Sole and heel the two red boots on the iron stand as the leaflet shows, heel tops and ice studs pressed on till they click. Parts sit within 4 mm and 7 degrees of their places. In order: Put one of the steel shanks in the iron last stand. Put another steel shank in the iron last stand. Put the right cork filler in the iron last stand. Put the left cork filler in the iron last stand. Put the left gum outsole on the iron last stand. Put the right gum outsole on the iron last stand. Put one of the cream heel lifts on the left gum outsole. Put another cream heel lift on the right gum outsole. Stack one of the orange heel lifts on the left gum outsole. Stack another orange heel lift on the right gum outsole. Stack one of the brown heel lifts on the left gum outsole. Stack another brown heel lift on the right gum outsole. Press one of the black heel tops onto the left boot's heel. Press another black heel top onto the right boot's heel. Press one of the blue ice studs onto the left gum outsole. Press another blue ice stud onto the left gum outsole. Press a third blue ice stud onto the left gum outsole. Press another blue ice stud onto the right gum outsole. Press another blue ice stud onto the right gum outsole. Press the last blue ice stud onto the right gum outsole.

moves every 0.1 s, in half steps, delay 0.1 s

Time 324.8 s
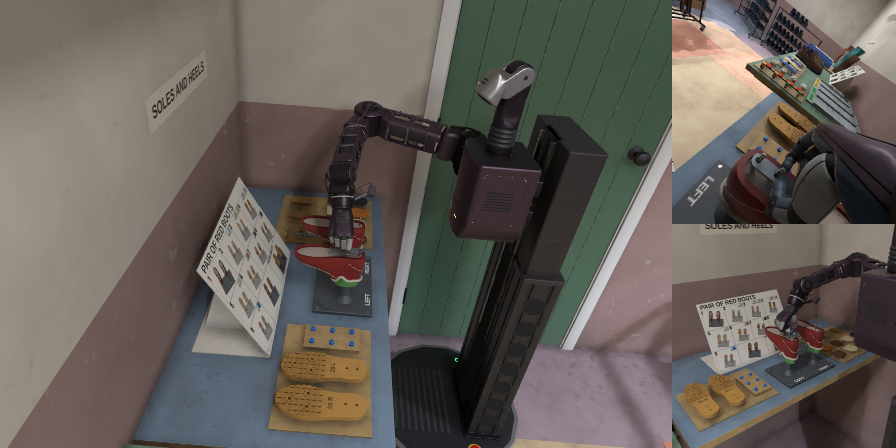C534 R521687494510599499495499400005t515526590i515550592m505538554r492535548l482534544e534628577

R501510499
R500508497
hold
R503502497
hold
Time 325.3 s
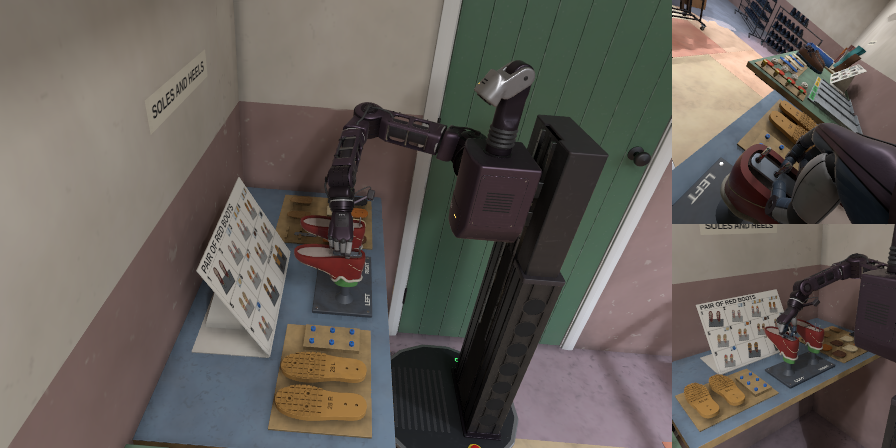C534 R521689495510599499495499400005t515526590i515550592m505538554r492535548l482534544e534629576

hold
Rt500503499
Rt500501500i500499500
Rt500499500i500501500
Rt500497500i500504500
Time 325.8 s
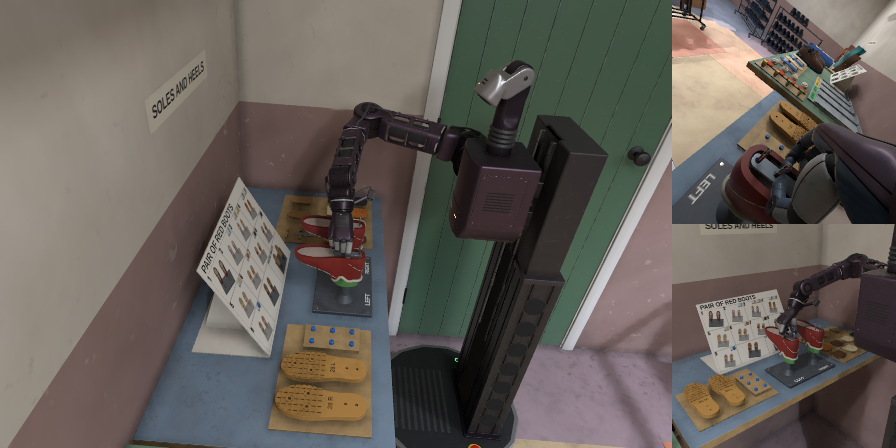C534 R521689495510599499495499400006t515526591i515550592m505538554r492535548l482534544e534629577

Rt500496500
Rt500498500i499505500m500499503r500500502l500500501
Rr500499502
Rr500499502
R500498497t500499500l500500501
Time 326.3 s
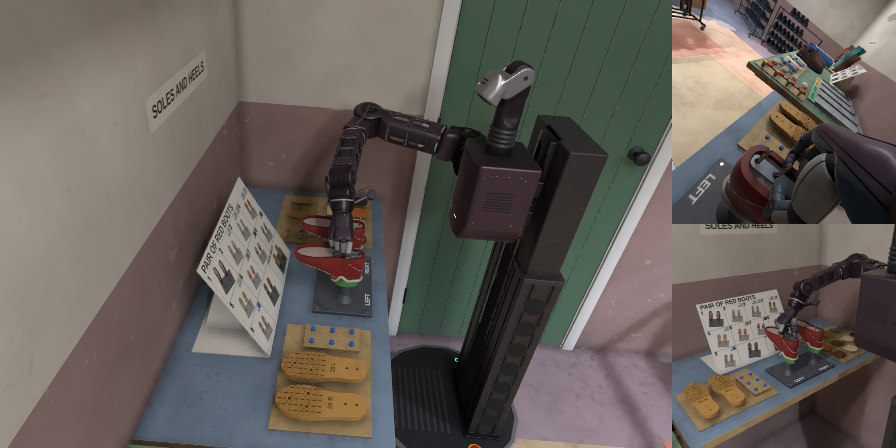C534 R521689495510599499495499400010t515523590i515556591m505537556r492535550l482534545e534629577

R500482497m500500501r500500501
R500462500m500500502r500500502l500500501
R497448511t499500500m500500504r500500503l500500501
R489444526t499499500i500501500m500500504l500500501
R475460556501500501500m500500503l500500501e533490565
